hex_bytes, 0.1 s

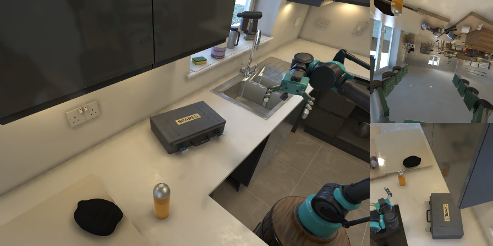R 347 394 558, -48 24 -84, 86 -3 -50, 111. Camera 864, 4 64 76, 100 -6 0

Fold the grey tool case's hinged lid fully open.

88D7B180E7F98C177E638
